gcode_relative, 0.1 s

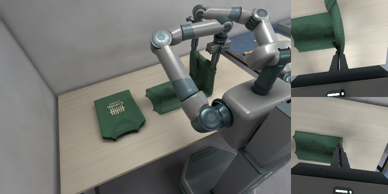R 619 -62 248, 0 0 -100, 0 -100 0, 5. L 403 -62 249, 0 0 -100, 0 -100 0, 4. Base. Camera -253 599 897, 67 -20 -72, -37 -92 -9

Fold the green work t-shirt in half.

T1 G91 G1 X0.0 Y0.0 Z0.0 A0.0 B0.0 C0.0 S0.0
T2 G91 G1 X0.0 Y-0.2 Z-0.8 A0.0 B0.0 C0.0 S0.0
M100 (base) 0.0 27.2 0.0
